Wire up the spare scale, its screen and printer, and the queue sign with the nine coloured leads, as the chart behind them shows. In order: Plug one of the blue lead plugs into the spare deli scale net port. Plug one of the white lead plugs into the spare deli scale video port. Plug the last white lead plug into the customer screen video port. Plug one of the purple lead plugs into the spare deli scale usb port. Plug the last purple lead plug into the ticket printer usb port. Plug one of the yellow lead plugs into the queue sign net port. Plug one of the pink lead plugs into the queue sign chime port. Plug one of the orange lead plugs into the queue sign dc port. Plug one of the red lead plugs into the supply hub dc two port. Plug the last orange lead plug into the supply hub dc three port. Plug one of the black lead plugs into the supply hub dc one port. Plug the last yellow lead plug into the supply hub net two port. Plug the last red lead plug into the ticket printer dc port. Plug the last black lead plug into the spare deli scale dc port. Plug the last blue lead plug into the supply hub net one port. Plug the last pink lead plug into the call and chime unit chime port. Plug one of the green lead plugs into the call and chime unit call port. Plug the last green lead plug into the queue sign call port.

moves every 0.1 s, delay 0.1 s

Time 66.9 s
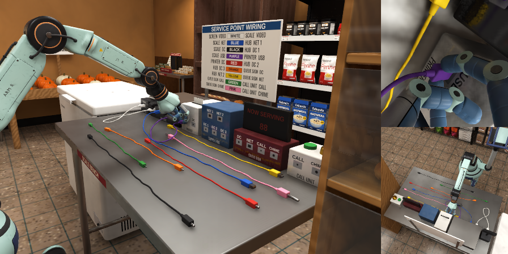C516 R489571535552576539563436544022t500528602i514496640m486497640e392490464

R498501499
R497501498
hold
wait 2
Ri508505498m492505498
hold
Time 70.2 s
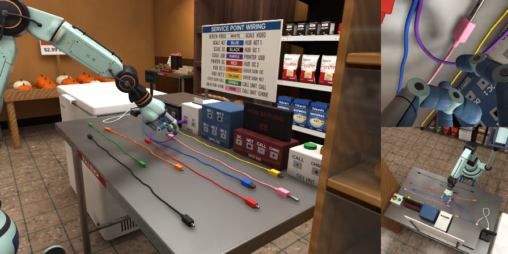C516 R477572498550581531569441542034t500528603i520511647m480512647e377479449

R503516497
R502517497499500500500
R501515498
R500508500
R500503500
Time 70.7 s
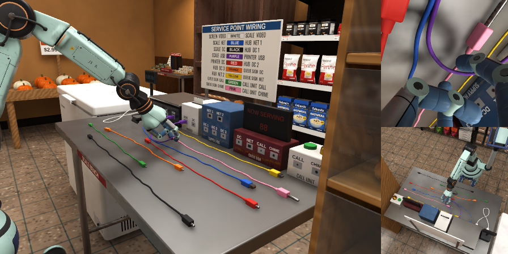C516 R478580497550581530569441542034t500528603i520511647m480512647e381481451

hold
R500500500
Ri491495500m508495500
Rm508495501
Ri490494499m509494500
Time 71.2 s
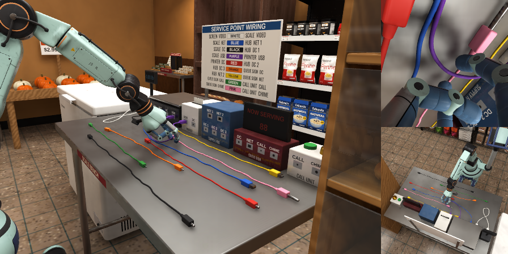C516 R478580497550581530569441542031t500528603i519510647m482511647e381481451

Ri491495498m509494498
Rm507496498
hold
hold
hold
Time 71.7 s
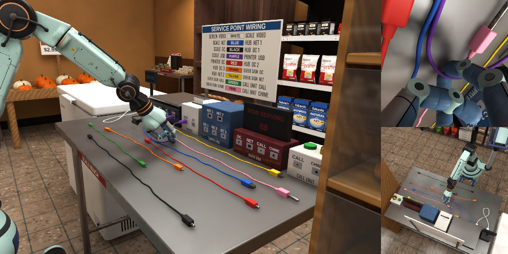C516 R478580497550581530569441542014t500528603i508504646m493504646e381481451

Rt500500498
hold
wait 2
R496487503500501500500
R490474507500503500500t500500501
R481472511501506500500
